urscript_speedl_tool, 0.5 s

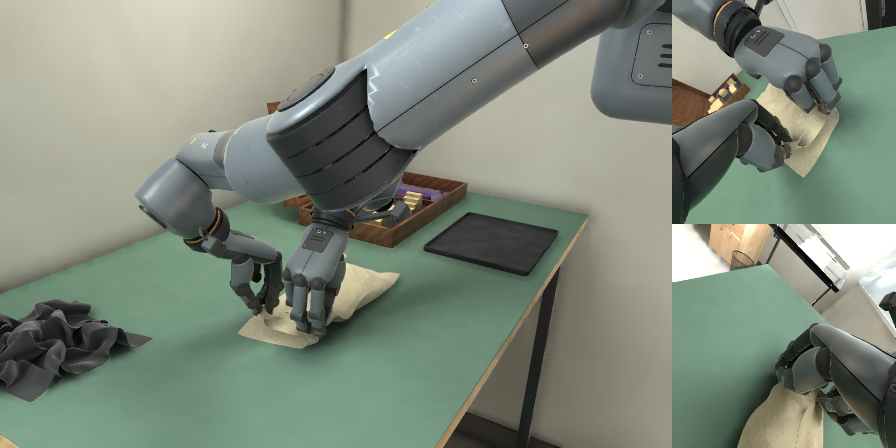R -9 413 720, -1 100 0, -46 -1 -89, 0, tips 19 48 120, 24 56 124, 6 55 124, -14 43 56. L -99 411 759, 5 100 4, -74 6 -67, 0, tips 17 -45 120, 25 -59 125, 6 -50 121, -14 -43 57. Base. Camera 1224, 1 34 94, 100 -4 0

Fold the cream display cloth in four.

speedl(in_tool([0.002, 0.008, 0.015, 0.00, 0.00, 0.00]), a=5) # right
rq_move(255) # right
set_thumb([0.000, 0.000, 0.000]) # right
set_index([0.000, 0.000, 0.000]) # right
set_middle([0.000, 0.000, 0.000]) # right
set_ring([0.000, 0.000, 0.000]) # right
speedl(in_tool([0.005, 0.004, 0.014, 0.03, 0.01, 0.09]), a=5) # left
rq_move(255) # left
set_thumb([-0.001, 0.003, 0.002]) # left
set_index([0.000, -0.002, 0.001]) # left
set_middle([0.000, 0.000, 0.000]) # left
set_ring([0.000, 0.000, 0.000]) # left
set_base([0.000, 0.000, 0.000])
